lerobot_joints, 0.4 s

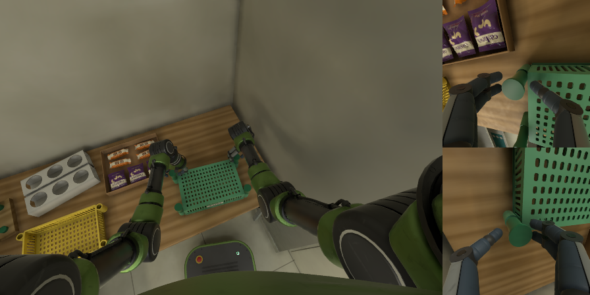R joints -8 18 62 -25 -79 -91, 565 -160 100, -7 26 -96, -23 93 27, 46, tips 0 -32 145, 12 30 146, -12 31 147. L joints -7 10 73 22 -82 92, 521 170 101, 1 32 -95, -3 -95 -32, 46, tips 0 32 145, 12 -31 146, -12 -31 147. Torso joints 831. Base. Camera 101 -10 1021, 50 -7 -86, -14 -99 0
{"right_j1.pos": -8.2, "right_j2.pos": 18.5, "right_j3.pos": 61.9, "right_j4.pos": -24.8, "right_j5.pos": -78.8, "right_j6.pos": -91.3, "right_grip.pos": 36, "right_thumb_x.pos": 0.0, "right_thumb_y.pos": -31.7, "right_thumb_z.pos": 145.5, "right_index_x.pos": 11.5, "right_index_y.pos": 30.5, "right_index_z.pos": 146.3, "right_middle_x.pos": -11.5, "right_middle_y.pos": 31.4, "right_middle_z.pos": 146.8, "left_j1.pos": -7.1, "left_j2.pos": 10.4, "left_j3.pos": 73.3, "left_j4.pos": 21.6, "left_j5.pos": -82.2, "left_j6.pos": 92.3, "left_grip.pos": 36, "left_thumb_x.pos": 0.0, "left_thumb_y.pos": 31.8, "left_thumb_z.pos": 145.3, "left_index_x.pos": 11.5, "left_index_y.pos": -30.9, "left_index_z.pos": 146.3, "left_middle_x.pos": -11.5, "left_middle_y.pos": -31.0, "left_middle_z.pos": 146.5, "t1.pos": 831.4, "forward.pos": 0.0, "left.pos": 0.0, "turn_left.pos": 0.0}

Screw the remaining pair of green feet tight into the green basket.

{"right_j1.pos": -7.8, "right_j2.pos": 17.4, "right_j3.pos": 63.5, "right_j4.pos": -11.9, "right_j5.pos": -58.6, "right_j6.pos": -151.2, "right_grip.pos": 36, "right_thumb_x.pos": 0.0, "right_thumb_y.pos": -31.7, "right_thumb_z.pos": 145.5, "right_index_x.pos": 11.5, "right_index_y.pos": 30.6, "right_index_z.pos": 146.2, "right_middle_x.pos": -11.5, "right_middle_y.pos": 32.1, "right_middle_z.pos": 146.0, "left_j1.pos": -6.9, "left_j2.pos": 11.0, "left_j3.pos": 72.6, "left_j4.pos": 10.4, "left_j5.pos": -64.2, "left_j6.pos": 150.2, "left_grip.pos": 36, "left_thumb_x.pos": 0.0, "left_thumb_y.pos": 31.4, "left_thumb_z.pos": 144.9, "left_index_x.pos": 11.5, "left_index_y.pos": -31.0, "left_index_z.pos": 146.2, "left_middle_x.pos": -11.5, "left_middle_y.pos": -30.8, "left_middle_z.pos": 146.5, "t1.pos": 831.5, "forward.pos": 0.0, "left.pos": -0.1, "turn_left.pos": 0.0}
